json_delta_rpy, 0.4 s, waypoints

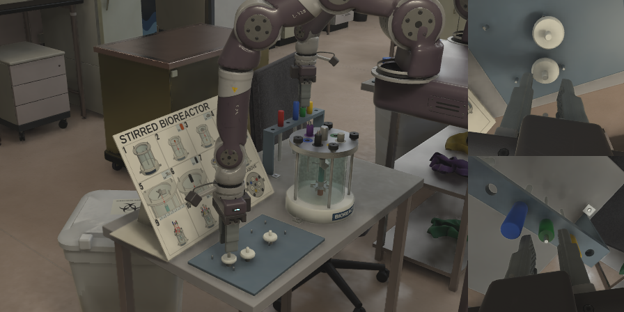R 579 -232 194, -1 1 -100, 72 -69 -1, 27. L 333 410 71, 1 1 -100, -86 51 0, 29. Base. Camera -426 1274 782, 60 -69 -40, -76 -65 0

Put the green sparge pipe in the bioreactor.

{"right": {"position": {"x": 0.3, "y": 0.5, "z": -27.9}, "rotation": {"roll": -0.3, "pitch": -0.6, "yaw": -0.1}}, "left": {"position": {"x": -0.2, "y": 0.9, "z": -0.8}, "rotation": {"roll": -0.1, "pitch": 0.0, "yaw": 0.0}}, "base": {"forward": -0.1, "left": 0.5, "turn_left": 0.0}}
